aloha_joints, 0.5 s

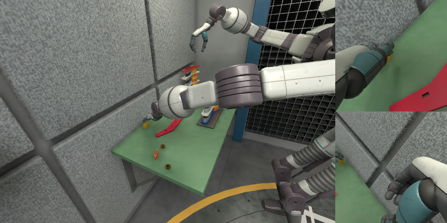R joints 128 68 -77 106 84 -80 29, 713 -358 1266, 0 0 -100, 98 18 0, 30, tips 21 33 153, 33 83 155, 9 83 154. L joints 117 23 -123 66 100 -25 9, 935 77 832, 0 0 -100, -83 56 0, 35, tips 72 -128 92, 37 -177 119, 6 -190 126. Torso joints 456. Base. Camera 579 820 1422, 29 -82 -49, -95 -29 -8
[2.050, 0.410, -2.147, 1.155, 1.744, -0.429, 0.152, 0.29, 0.072, -0.128, 0.092, 0.037, -0.177, 0.119, 0.006, -0.190, 0.126, 2.238, 1.181, -1.344, 1.852, 1.460, -1.395, 0.507, 0.25, 0.021, 0.033, 0.153, 0.033, 0.083, 0.155, 0.009, 0.083, 0.154, 0.456, 0.000, 0.000, 0.000]

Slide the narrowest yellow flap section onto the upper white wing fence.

[2.038, 0.413, -2.150, 1.158, 1.729, -0.416, 0.162, 0.30, 0.072, -0.128, 0.092, 0.037, -0.177, 0.120, 0.006, -0.189, 0.126, 2.238, 1.181, -1.344, 1.852, 1.460, -1.395, 0.507, 0.25, 0.021, 0.033, 0.153, 0.033, 0.083, 0.155, 0.009, 0.083, 0.154, 0.456, 0.000, 0.000, 0.000]
